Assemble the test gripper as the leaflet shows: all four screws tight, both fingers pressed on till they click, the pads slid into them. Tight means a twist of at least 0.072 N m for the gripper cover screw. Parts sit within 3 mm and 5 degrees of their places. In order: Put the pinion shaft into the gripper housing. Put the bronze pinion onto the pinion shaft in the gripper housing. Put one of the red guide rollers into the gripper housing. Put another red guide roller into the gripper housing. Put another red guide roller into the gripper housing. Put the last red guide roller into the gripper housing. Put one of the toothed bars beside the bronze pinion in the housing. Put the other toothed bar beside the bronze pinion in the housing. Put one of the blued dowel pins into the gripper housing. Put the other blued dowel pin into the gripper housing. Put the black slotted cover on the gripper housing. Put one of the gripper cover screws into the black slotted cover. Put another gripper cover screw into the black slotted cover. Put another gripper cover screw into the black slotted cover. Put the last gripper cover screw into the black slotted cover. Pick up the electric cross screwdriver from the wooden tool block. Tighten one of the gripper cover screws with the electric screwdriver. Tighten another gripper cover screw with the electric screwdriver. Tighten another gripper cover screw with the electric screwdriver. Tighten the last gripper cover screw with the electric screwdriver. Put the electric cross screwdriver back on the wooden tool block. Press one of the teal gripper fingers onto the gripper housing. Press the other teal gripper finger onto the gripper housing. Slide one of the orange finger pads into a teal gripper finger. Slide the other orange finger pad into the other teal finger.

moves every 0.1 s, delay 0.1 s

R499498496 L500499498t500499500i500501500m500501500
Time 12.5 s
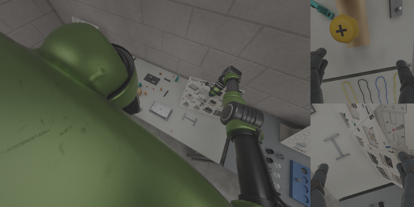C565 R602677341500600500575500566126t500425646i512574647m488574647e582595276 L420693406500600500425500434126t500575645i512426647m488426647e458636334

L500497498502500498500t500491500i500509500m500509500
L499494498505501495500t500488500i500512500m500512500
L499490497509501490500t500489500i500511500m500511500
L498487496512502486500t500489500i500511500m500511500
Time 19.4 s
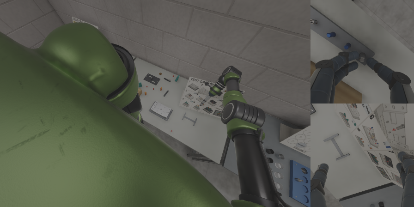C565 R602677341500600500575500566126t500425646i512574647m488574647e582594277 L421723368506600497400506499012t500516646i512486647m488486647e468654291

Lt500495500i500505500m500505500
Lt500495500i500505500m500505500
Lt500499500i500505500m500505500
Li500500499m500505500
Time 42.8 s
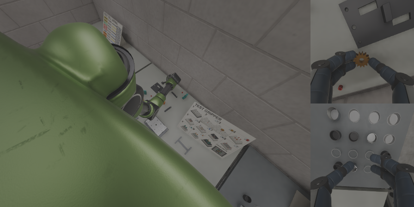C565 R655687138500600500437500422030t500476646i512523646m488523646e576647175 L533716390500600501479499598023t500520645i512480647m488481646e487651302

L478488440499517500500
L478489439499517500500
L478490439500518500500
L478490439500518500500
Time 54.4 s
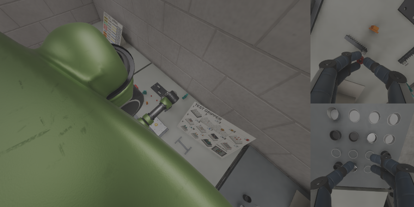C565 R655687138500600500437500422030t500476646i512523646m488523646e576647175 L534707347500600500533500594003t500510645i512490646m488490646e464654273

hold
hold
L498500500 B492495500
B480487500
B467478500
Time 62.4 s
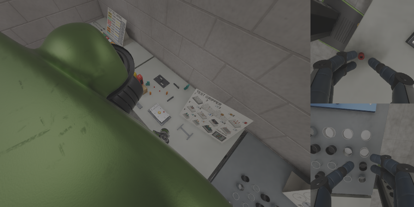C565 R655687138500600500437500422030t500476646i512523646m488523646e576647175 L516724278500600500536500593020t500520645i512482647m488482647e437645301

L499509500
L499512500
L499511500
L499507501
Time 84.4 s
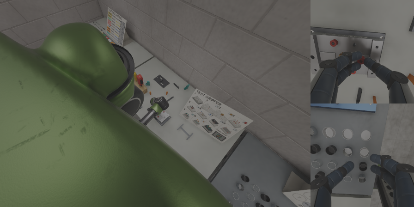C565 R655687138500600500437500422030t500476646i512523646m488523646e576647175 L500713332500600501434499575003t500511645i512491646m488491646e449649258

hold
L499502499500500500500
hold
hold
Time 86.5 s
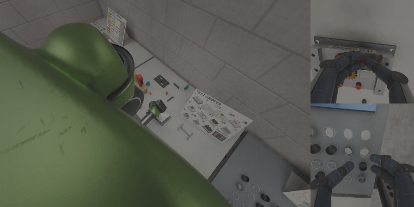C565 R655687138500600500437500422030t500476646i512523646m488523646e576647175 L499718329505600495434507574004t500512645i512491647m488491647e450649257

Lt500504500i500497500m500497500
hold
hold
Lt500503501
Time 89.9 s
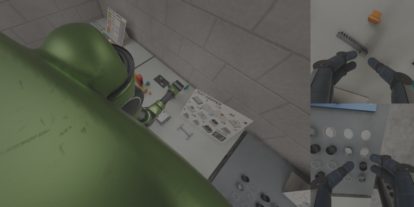C565 R655687138500600500437500422030t500476646i512523646m488523646e576647175 L546720374494600496540507591020t500519646i512482647m488482647e486652296

hold
L499505500
L498510500
L498513500
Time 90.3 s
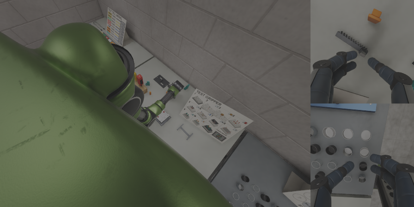C565 R655687138500600500437500422030t500476646i512523646m488523646e576647175 L547721374494600496540506591020t500519646i512482647m488482647e486652296

L498513500
hold
L498504500
hold
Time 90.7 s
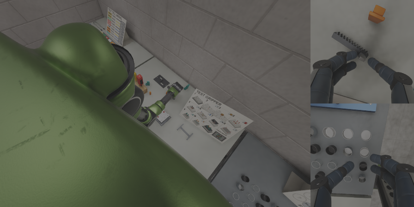C565 R655687138500600500437500422030t500476646i512523646m488523646e576647175 L547725374494600496540506591020t500519646i512482647m488482647e487652297

hold
L499500500t500495500i500504500m500505500
Lt500494500i500505500
Lt500494500i500505500m500506500
Lt500494500i500505500m500506500
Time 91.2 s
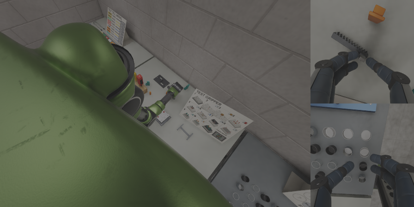C565 R655687138500600500437500422030t500476646i512523646m488523646e576647175 L547725374494600496540506591011t500514646i512486647m488486647e487652297

Lt500494500i500505500m500506500
Lt500494500i500501500m500506500
Lt500500499m500506499
Lt500495498i500505498m500503499
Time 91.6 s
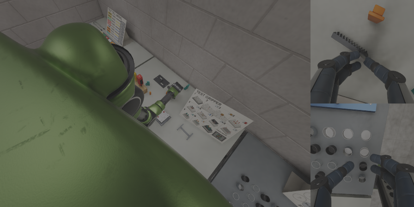C565 R655687138500600500437500422030t500476646i512523646m488523646e576647175 L547725374494600496540506591004t500510647i512486648m488493647e487652297

Lt500490495i500511496m500505497
Lt500484492i500515494m500509495
Lt500484492i500516493
Lt500486493
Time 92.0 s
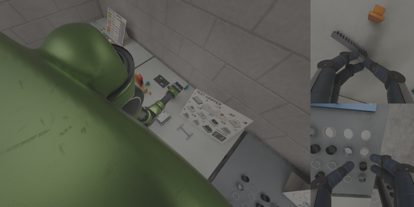C565 R655687138500600500437500422030t500476646i512523646m488523646e576647175 L547725374494600496540506591000t500507644i512487647m488499643e487652297

Li500517493
Lt500487494
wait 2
L498493500500498499500
L497485499499495499500
L493477496499490499500
L489474492499484499500
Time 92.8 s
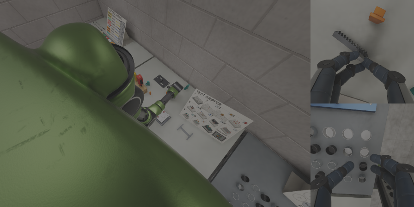C565 R655687138500600500437500422030t500476646i512523646m488523646e576647175 L546722374495600495537507593000t500507644i512487647m488499643e486653296

L485475488498480498500
L482478486498478498500
L481481485498478498500
L480484484498478498500
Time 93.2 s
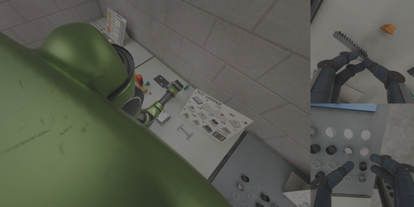C565 R655687138500600500437500422030t500476646i512523646m488523646e576647175 L541713370499600492514508599000t500507644i512487647m488499643e482654291

L480486483498478498500
L479488483498477498500
L479489483498477498500
L478490483499478498500t500488495i500518492
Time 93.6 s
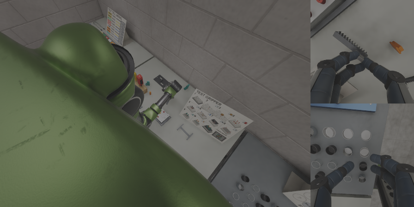C565 R655687138500600500437500422030t500476646i512523646m488523646e576647175 L535709364504599491486510599000t500507644i512487647m488499643e477654286

L478491483499478497500
L479492482499478497500
L479493482499477497500
L478493482499477498500
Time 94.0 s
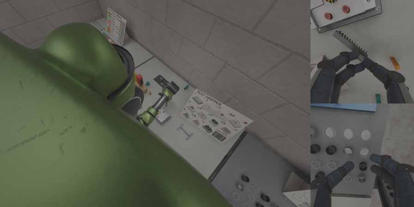C565 R655687138500600500437500422030t500476646i512523646m488523646e576647175 L528705357511599492460511591000t500507645i512487647m488499643e472655280

L478493483500478498500
L478494483500478498500
L478496482500478497500
L478497482500477497500
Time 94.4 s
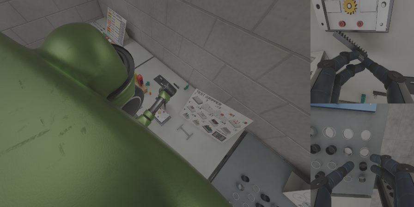C565 R655687138500600500437500422030t500476646i512523646m488523646e576647175 L520703351515599496437513576000t500507645i512487647m488499643e467654274

L478499482500477497500
L478501481501478498500
L479505482501478498500
L481509483501479498500
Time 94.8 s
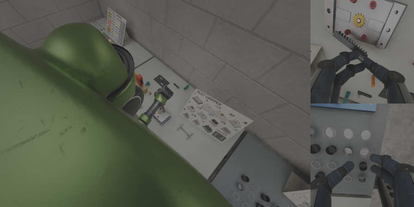C565 R655687138500600500437500422030t500476646i512523646m488523646e576647175 L513703345519598502418515556000t500507645i512487647m488499643e461653267

L485515487501481498500t500489495i500519491
L489518491500485498500
L494514496500491499500
hold
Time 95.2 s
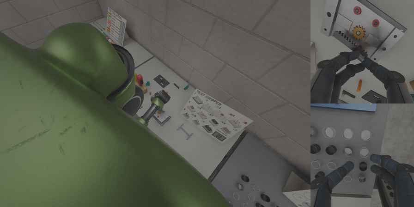C565 R655687138500600500437500422030t500476646i512523646m488523646e576647175 L509708341520598507409516538000t500507645i512487647m488499643e459652264

hold
hold
hold
L498500500499499499500
L498501500498499498500
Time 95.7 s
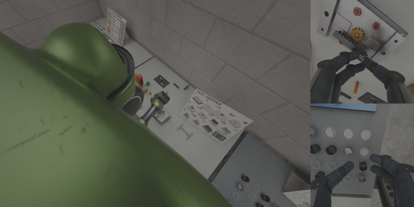C565 R655687138500600500437500422030t500476646i512523646m488523646e576647175 L508709341520598508408516535000t500507645i512487647m488499643e459652263

L498502500498498497500
L499503501498498497500
L499503500498498497500
L498502501497498498500
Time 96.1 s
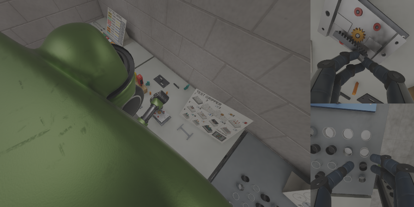C565 R655687138500600500437500422030t500476646i512523646m488523646e576647175 L508710341523597506408520533000t500507645i512487647m488499643e459652263

L498502500497498498500
L498502501498498498500
L498502500499499498500
L498502500
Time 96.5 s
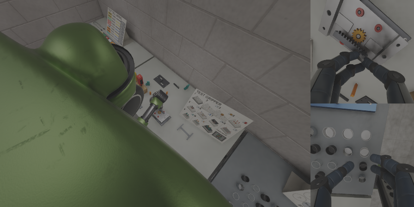C565 R655687138500600500437500422030t500476646i512523646m488523646e576647175 L508711341525597504407523530000t500507645i512487647m488499643e460652263

L499503500
hold
L499502500
L498501499
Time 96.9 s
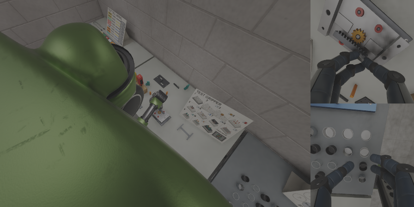C565 R655687138500600500437500422030t500476646i512523646m488523646e576647175 L508712341526597504407524530000t500507645i512487647m488499643e460652263

hold
L497500499
Lt500490496i500520491
L498501500499500501500
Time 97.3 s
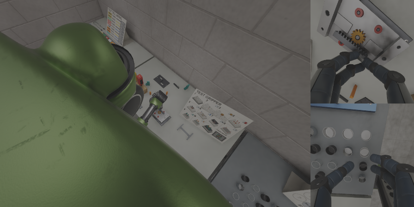C565 R655687138500600500437500422030t500476646i512523646m488523646e576647175 L508712340526597504408524530000t500507645i512487647m488499643e460652262

L500501501496500503500
L502502503494500507500
L504502505492500509500
L504502505491500510500
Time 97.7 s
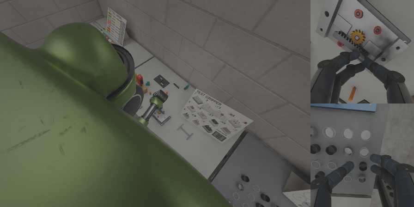C565 R655687138500600500437500422030t500476646i512523646m488523646e576647175 L508713341522597500407521529000t500508645i512487647m488499643e462653265

L503501504492500508500
L501502502494500506500
L500503501
L499503500498500502500
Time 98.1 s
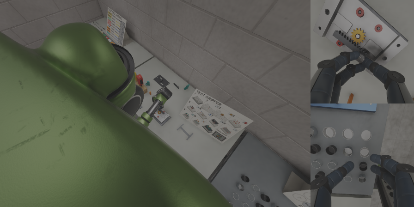C565 R655687138500600500437500422030t500476646i512523646m488523646e576647175 L509714341511599491405513527000t500508645i512487647m488499643e467654273

L499502500
hold
hold
hold
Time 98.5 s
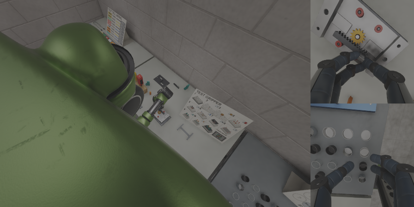C565 R655687138500600500437500422030t500476646i512523646m488523646e576647175 L509715342510599490405512527000t500508645i512487647m488499643e468654274

Lt500495498i500510496m500502499
Lt500500501i500501500m500501500
Lt500502500i500499500m500498500
Lt500503500i500498500m500497500
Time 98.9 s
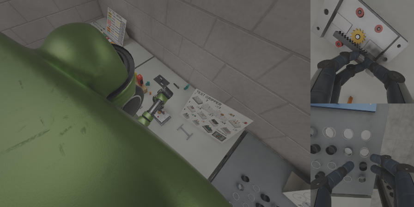C565 R655687138500600500437500422030t500476646i512523646m488523646e576647175 L509715342510599490405512527000t500509646i512486648m488499644e468654274

Lt500504499i500497499m500496499
Lt500507500i500495499m500491501
Lt500508500m500490502
Lt500505501i500499500m500491503
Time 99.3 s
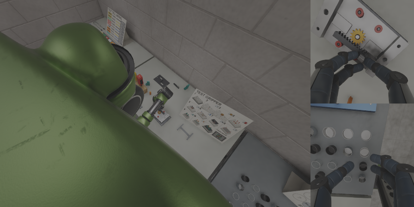C565 R655687138500600500437500422030t500476646i512523646m488523646e576647175 L509715341510599490405512527009t500514645i512482647m488493644e468654274

Lt500501500i500503500m500494502
hold
Lm500498501
hold
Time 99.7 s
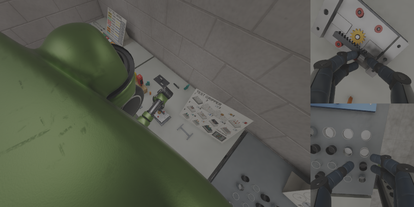C565 R655687138500600500437500422030t500476646i512523646m488523646e576647175 L509715342510599490405512527015t500517645i512484647m488486646e468654274

hold
L498492500m500499500
L498484500500500499500t500503500i500498500m500497500
L499481502500501498500
L502484505500503496500t500502500
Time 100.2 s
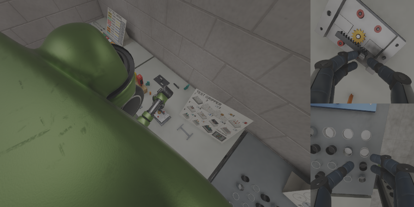C565 R655687138500600500437500422030t500476646i512523646m488523646e576647175 L509712342511599490405513527017t500518645i512484647m488484647e468654274

L511488515500508497500
L519491525501513499500
L527495534502518501500
L531499540503520502500
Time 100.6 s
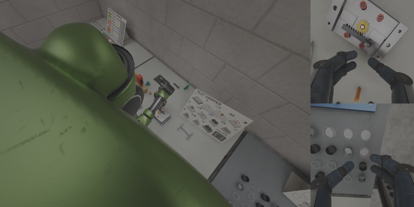C565 R655687138500600500437500422030t500476646i512523646m488523646e576647175 L515707349511599489410515540020t500519645i512482647m488482647e472655280

L534502542503521502500
L534503542503522501500
L534504542504522500500
L533504542504522500500
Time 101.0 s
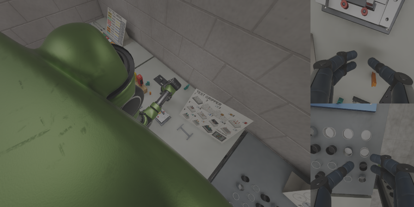C565 R655687138500600500437500422030t500476646i512523646m488523646e576647175 L527708364506599490423511563020t500519645i512482647m488482647e482654292

L534505543504522499500
L534506543503522499500
L534507543503522499500
L533507543503522498500
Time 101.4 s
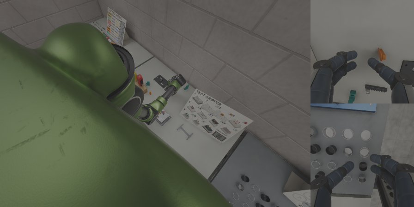C565 R655687138500600500437500422030t500476646i512523646m488523646e576647175 L540711379504600492444509582020t500519645i512482647m488482647e492650304

L533508543503522498500
L533509542503522498500
L533511542502522498500
L532513540502521497500
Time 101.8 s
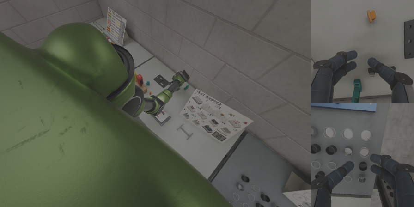C565 R655687138500600500437500422030t500476646i512523646m488523646e576647175 L552714394503600493468508594020t500519645i512482647m488482647e502643316

L526515533502518497500
L518515524502514498500
L509511513
hold
